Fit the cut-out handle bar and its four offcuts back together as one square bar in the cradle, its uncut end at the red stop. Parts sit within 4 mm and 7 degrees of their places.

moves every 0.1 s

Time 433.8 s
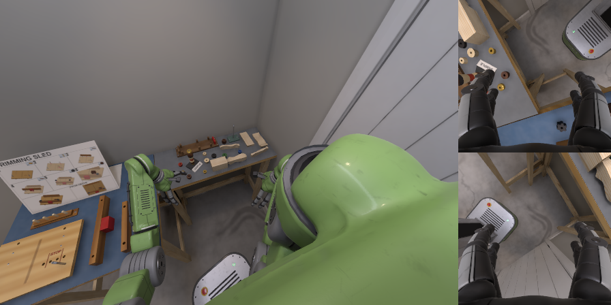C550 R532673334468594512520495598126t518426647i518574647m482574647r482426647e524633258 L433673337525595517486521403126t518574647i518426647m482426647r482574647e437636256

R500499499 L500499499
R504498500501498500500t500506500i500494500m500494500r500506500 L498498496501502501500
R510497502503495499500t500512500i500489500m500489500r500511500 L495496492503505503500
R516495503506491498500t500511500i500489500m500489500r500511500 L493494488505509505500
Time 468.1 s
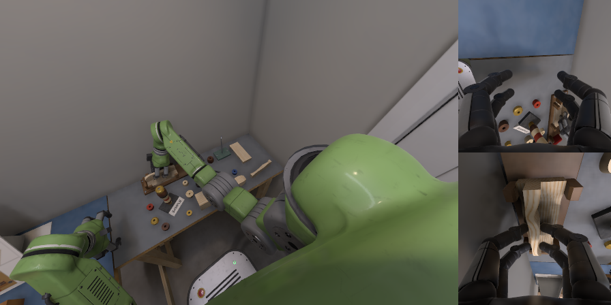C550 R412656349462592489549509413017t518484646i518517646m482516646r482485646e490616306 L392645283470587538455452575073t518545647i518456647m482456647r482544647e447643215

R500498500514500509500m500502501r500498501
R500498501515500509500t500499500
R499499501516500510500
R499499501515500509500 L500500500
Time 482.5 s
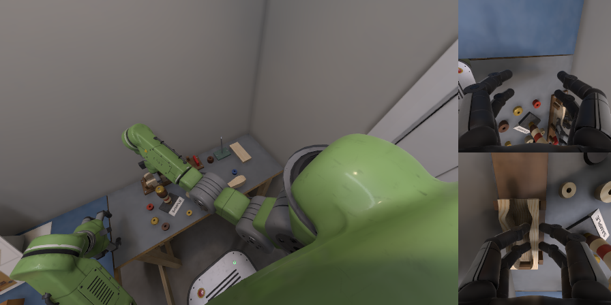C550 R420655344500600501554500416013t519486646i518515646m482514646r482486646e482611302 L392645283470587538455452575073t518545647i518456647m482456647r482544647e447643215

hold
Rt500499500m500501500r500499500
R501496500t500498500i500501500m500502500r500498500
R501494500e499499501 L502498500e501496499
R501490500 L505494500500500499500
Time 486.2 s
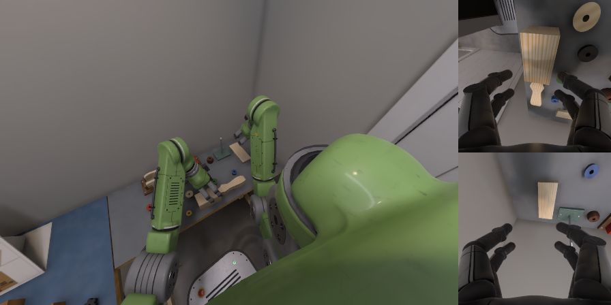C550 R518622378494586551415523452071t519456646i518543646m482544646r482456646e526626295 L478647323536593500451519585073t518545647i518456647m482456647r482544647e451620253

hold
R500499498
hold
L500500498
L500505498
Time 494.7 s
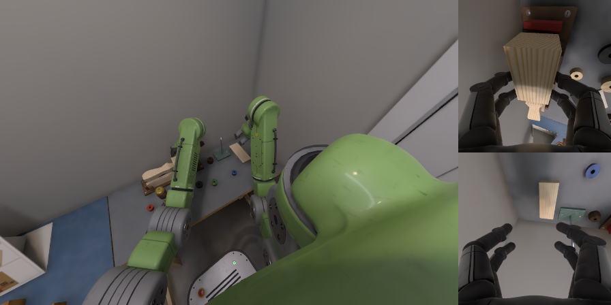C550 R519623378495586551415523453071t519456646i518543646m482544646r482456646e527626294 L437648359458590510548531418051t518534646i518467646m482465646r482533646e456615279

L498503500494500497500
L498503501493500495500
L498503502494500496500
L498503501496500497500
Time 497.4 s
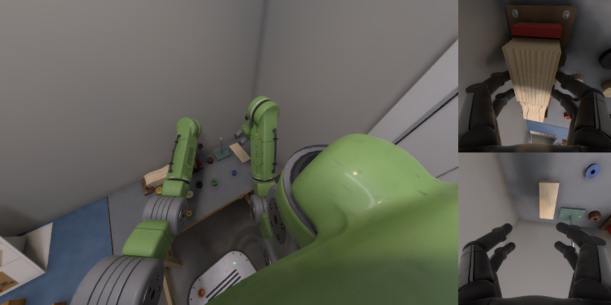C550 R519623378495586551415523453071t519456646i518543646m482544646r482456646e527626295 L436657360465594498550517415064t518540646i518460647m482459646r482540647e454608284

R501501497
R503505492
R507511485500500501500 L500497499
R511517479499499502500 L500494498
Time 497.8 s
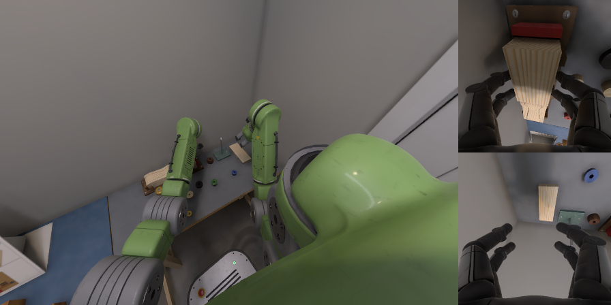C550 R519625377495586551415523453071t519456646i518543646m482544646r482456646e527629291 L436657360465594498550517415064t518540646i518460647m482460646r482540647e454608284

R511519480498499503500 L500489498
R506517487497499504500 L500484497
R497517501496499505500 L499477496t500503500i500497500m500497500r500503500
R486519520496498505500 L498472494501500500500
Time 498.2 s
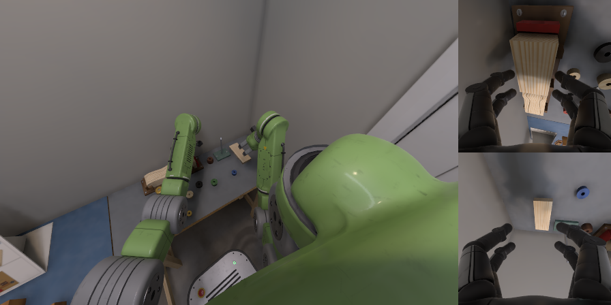C550 R522633371489587548415516451071t519456646i518543646m482544646r482456646e529633287 L436651359465594499550517415066t518541647i518459647m482459646r482541647e454607285

R479523533496498505500 L493467489503501499500i500498500m500498500
R477525537497499505500 L487464480506501498500
R479525532498499504500 L481462472509501498500
R483524524498499504500 L478463466510501498500
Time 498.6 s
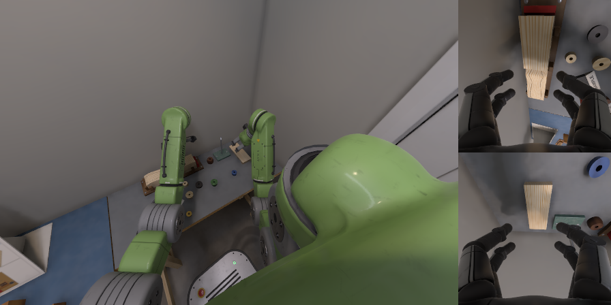C550 R513644385482589543415508448071t519456646i518543646m482544646r482456646e527635296 L432637352467594508549524416070t518543646i518457647m482457646r482543647e451612278

R488522517499499503500 L476465463510502498500
R492519510 L474467460510502498500
R496515505501500501500 L473471459510501498500
R498510501e500504498 L471476457510501498500e486500458
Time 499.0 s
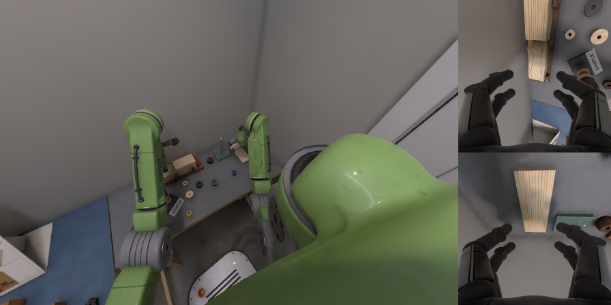C550 R510652391479589541415505447071t519456646i518543646m482544646r482456646e527637300 L422623338471593524547536420070t518543646i518457647m482457646r482543647e445613263

R500505500e500503499 L469481456510501499500e487504456
R500501499e500501500 L468487454510502498500e488508454
R500500499e500500500 L468495453509502498500e490512453
Re500500500 L468503453509501498500e493516453
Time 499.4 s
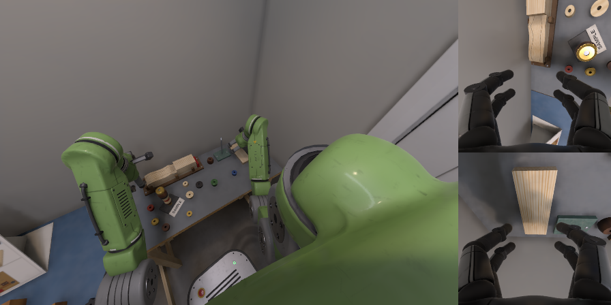C550 R510655391479589541415504447071t519456646i518543646m482544646r482456646e527638299 L410618321474588539546547424070t518543646i518457647m482457646r482543647e440617244

L471509457508501499500e496519459
Re500499500 L477512466e498517471
L484511477501500500500
L490508486
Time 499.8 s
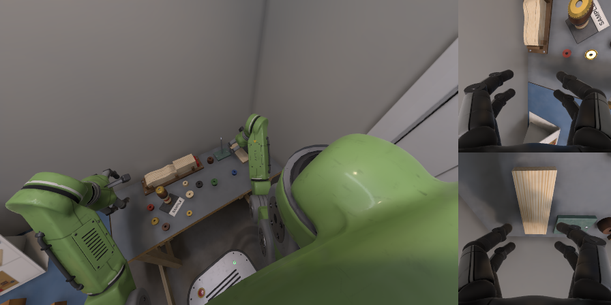C550 R510654392479588542415505447071t519456646i518543646m482544646r482456646e527637299 L400622307475585546546552428070t518543646i518457647m482457646r482543647e440624231

L495506492
L498501496
hold
hold
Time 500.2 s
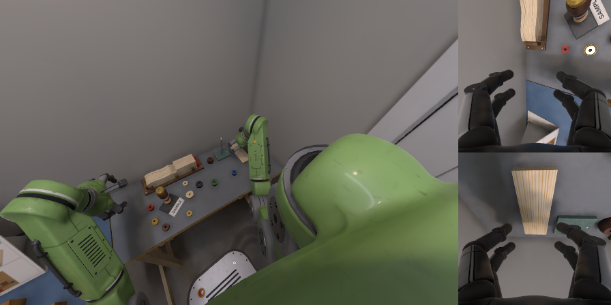C550 R510654392479589542415505447071t519456646i518543646m482544646r482456646e527638299 L399623305475586545546551428070t518543646i518457647m482457646r482543647e440624229

hold
hold
hold
R499499498
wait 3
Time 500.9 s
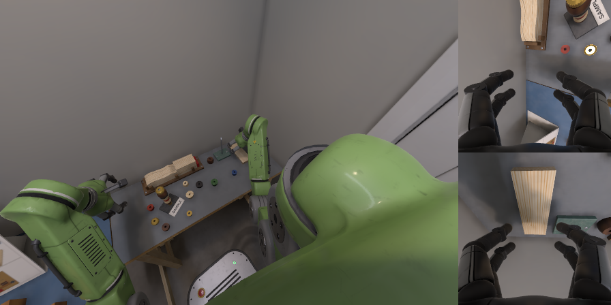C550 R509654391479589542415505447071t519456646i518543646m482544646r482456646e527638299 L399623305475586545546551428070t518543646i518457647m482457646r482543647e440624229

R500508499t500501500i500499500m500499500r500501500e500508501
R500516498t500503500i500498500m500497500r500502500e500510497
R500521498499500500500t500504500i500494500m500494500r500506500
R501518499t500502500i500498500m500498500r500502500
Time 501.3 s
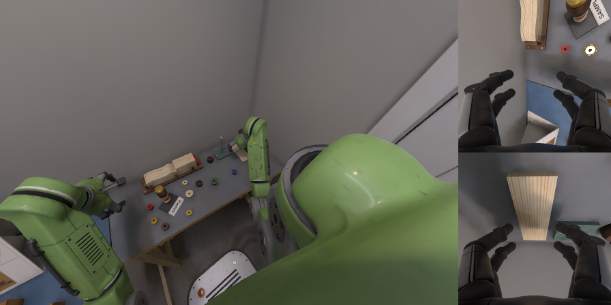C550 R509658391479589541415504447067t519459646i518541646m482541646r482459646e527639298 L399621305475586545546551428070t518543646i518457647m482457646r482543647e439623230

R501514499
R501508498
R500503499
hold
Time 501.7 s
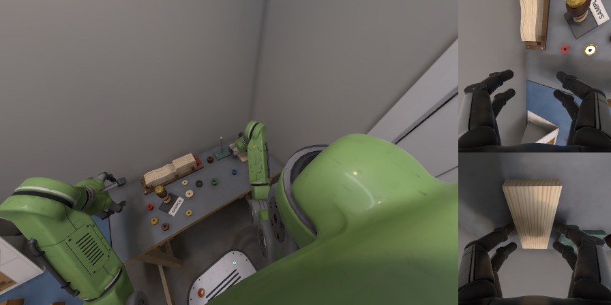C550 R510662391479589541415504447065t519459647i518540646m482540646r482459646e527640296 L399621305475586545546551428070t518543646i518457647m482457646r482543647e439623230

hold
Rt500503500i500497500m500497500r500503500
Rt500508500i500491500m500491500r500509500
Rt500512500i500488500m500488500r500512500
Rt500512500i500488500m500488500r500512500
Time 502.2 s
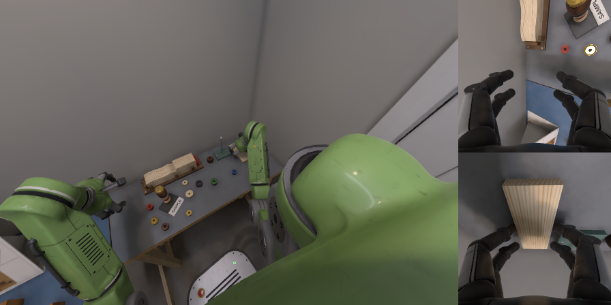C550 R510662391479589541415504447053t519466647i518535646m482533646r482467646e527640296 L399621305475586545546551428070t518543646i518457647m482457646r482543647e439623230

Rt500505499i500492499m500494499r500506499
Rt500515495i500476493m500481494r500519494
Rt500526491i500461485m500470487r500531487
Rt500528490i500459483m500471487r500529487
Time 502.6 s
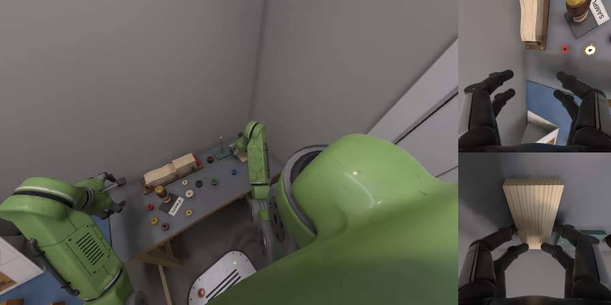C550 R510662391479589541415504447050t519467646i518533646m482512641r482488641e527640296 L399621305475586545546551428070t518543646i518457647m482457646r482543647e439623230

Rt500533488i500455481m500479490r500521490
Rt500532489i500457483m500489496r500511496
Rt500530490i500459484m500491497r500509497
Rt500528492i500461486m500492498r500507498
Rt500526492i500463487m500494498r500506498
R500498499t500524493i500465489m500496499r500504499
R500493499t500522494i500467490m500498499r500502499
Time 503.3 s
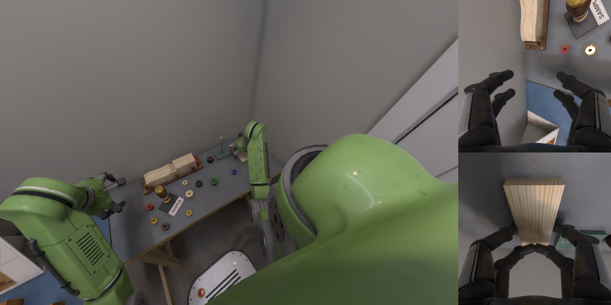C550 R510662391479589541415504447049t519468646i518534646m482506640r482494640e527640296 L399621305475586545546551428070t518543646i518457647m482457646r482543647e439623230

R500486498500499500500t499521495i500469492m500499500r500501500
R500476498500497500500t499520495i500470492m500501500r500499500
R501468497500495500500i500471492
R503458496500491500500t500519495i500472492m500502500r500499500
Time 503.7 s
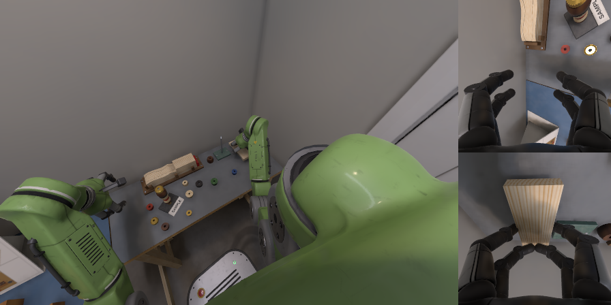C550 R510654391478589540417504444050t518468647i518534647m482507640r482492641e527637299 L399621305475586545546551428070t518543646i518457647m482457646r482543647e439623230

R504450494500486499500m500502501r500499501
R504445492500483499500
R500445489500482500500i500471492m500499500r500501500
R490450484500482500500
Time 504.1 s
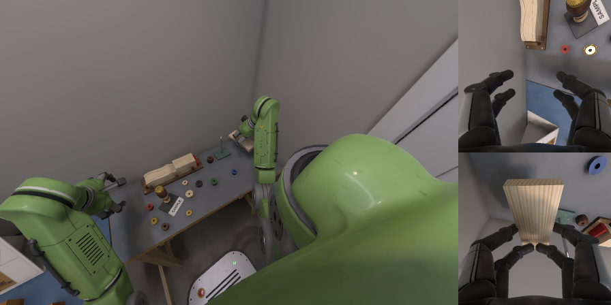C550 R511636388471589536429505430050t518468647i518534647m482509641r482491641e529627307 L399621305475586545546551428070t518543646i518457647m482457646r482543647e439623230

R477457479500481500500
R464470476500481500500
R455481475500482500500i500472492m500501500r500499500
R451491475499482500500
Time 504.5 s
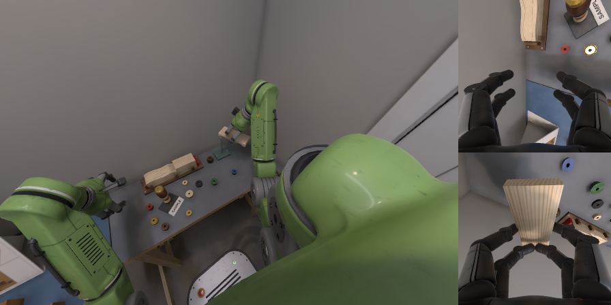C550 R497620379462589526452506412050t518468647i518534647m482508641r482492641e526616305 L399621305475586545546551428070t518543646i518457647m482457646r482543647e439623230

R450497476499481500500t500518496i500473493
R450501477500481500500
R450504478500482501500t500519495i499472492
R450506479500482501500
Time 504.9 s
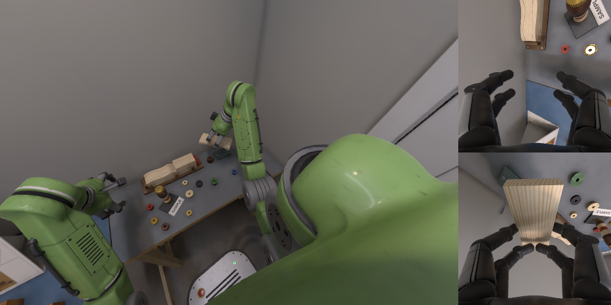C550 R479620370458589517474506404050t518468647i518534647m482509641r482491641e520614303 L399621305475586545546551428070t518543646i518457647m482457646r482543647e440623230

R450508480500482501500
R450510480500482500500
R449513480500482501500
R450514482501482501500
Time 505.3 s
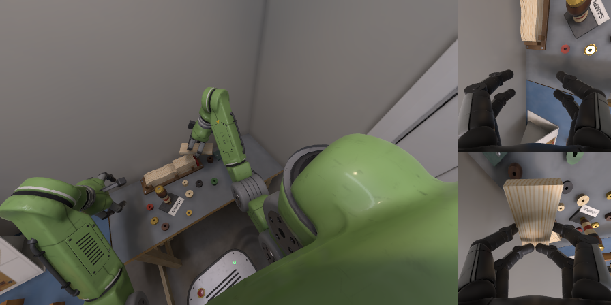C550 R455625361455589503502505400050t518468647i518534647m482509641r482491641e511616304 L399621305475586545546551428070t518543646i518457647m482457646r482543647e440623230

R450515482501482501500
R451515482500482501500
R451516482500482501500
R451517483501482501500
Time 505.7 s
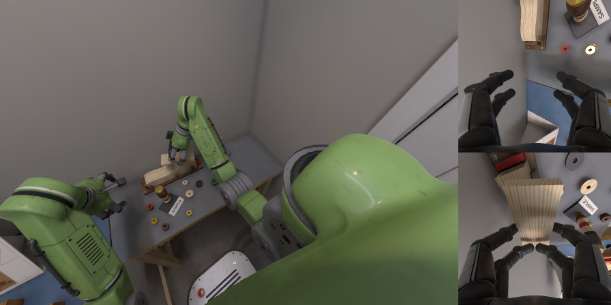C550 R435632353456589492528505404050t518468647i518534647m482509641r482491641e502617307 L399621305475586545546551428070t518543646i518457647m482457646r482543647e440623230

R452518484501482501500
R458518485500485501500i499472492
R465517488500489501500i499472492
R475516491501493501500i499472492
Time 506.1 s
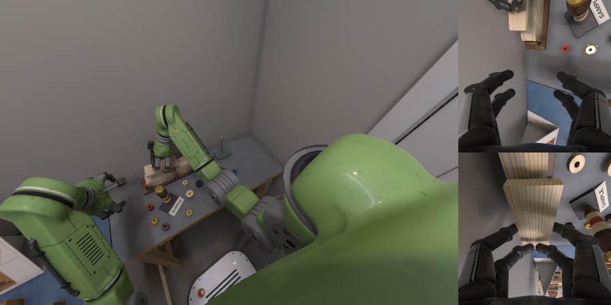C550 R417639347459589482549505413050t518468647i518534647m482509641r482491641e492616308 L399621305475586545546551428070t518543646i518457647m482457646r482543647e440623230

R485514495501496501500i499472492
R494510497i498472492
R498506499i498472492
R500503500500500501500i498472492
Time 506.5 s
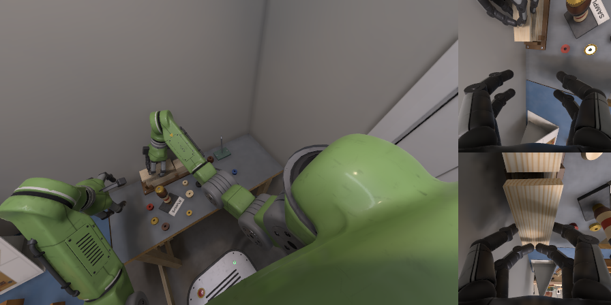C550 R412644345459589481552506415050t518468647i518534647m482509641r482491641e490618308 L399621305475586545546551428070t518543646i518457647m482457646r482543647e440623230

R501501500i498472492
Ri498472492
Ri498472492
Ri498472492
Ri498472492
Rt501519495i498472492
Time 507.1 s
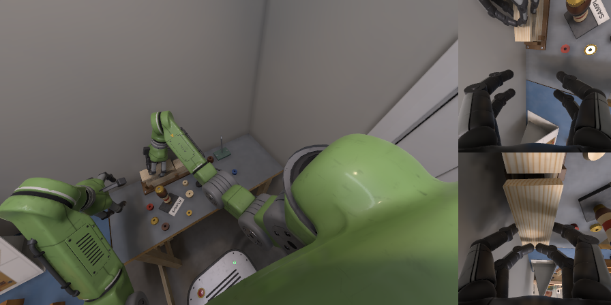C550 R412644345459589481552506415050t518468647i518534647m482509641r482491641e490618308 L399621305475586545546551428070t518543646i518457647m482457646r482543647e440623230

Ri498472492
Ri498472492
Ri498472492
Ri498472492
Ri498472492
Ri498472492
Ri498472492
R502500500i498472492
R502501500i498472492
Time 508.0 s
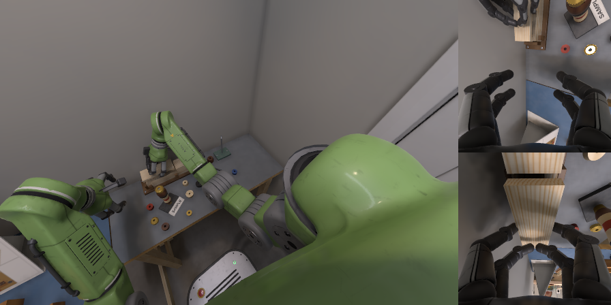C550 R412645346459589481552506415050t519468647i518534647m482509641r482491641e490618308 L399621305475586545546551428070t518543646i518457647m482457646r482543647e440623230

R502503500501499501500i498472492
R501504500i498472492
R501505501i498472492
R501504500i498472492
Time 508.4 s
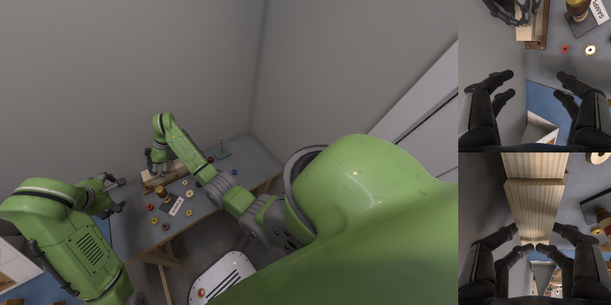C550 R413646346458589481553507415050t519468647i518534647m482509641r482491641e490619308 L399621305475586545546551428070t518543646i518457647m482457646r482543647e440623230

R502505500i498472492
R502505500i498472492
R502505500i498472492
R501505499i498472492
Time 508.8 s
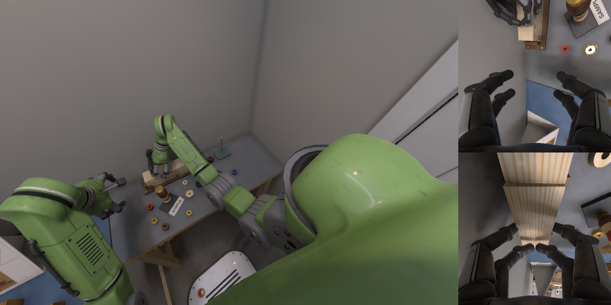C550 R413649346458589481553507415050t519468647i518534647m482509641r482491641e491620307 L399621305475586545546551428070t518543646i518457647m482457646r482543647e440623230

R501504499i499472492
Ri499472492
Ri499472492m500499500
Ri499472492
hold
R501499500
hold
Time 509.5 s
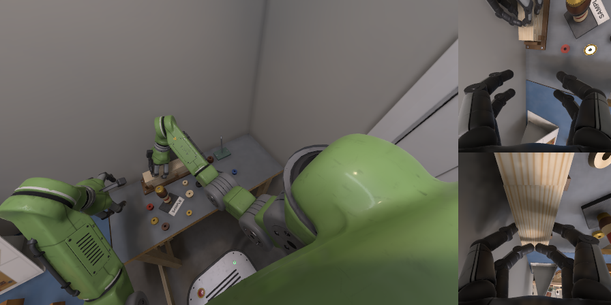C550 R413649346458589481553507415050t519468647i518534647m482508641r482491641e491620308 L399621305475586545546551428070t518543646i518457647m482457646r482543647e440623230

hold
R501500499
R501499499
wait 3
Rt500514497i499480496
Rt500504499i500494499
Rt500499500i500501500m500501500r500499500
Rt500499500i500501500m500502500r500498500
Rt500498500i500501500m500503500r500497500
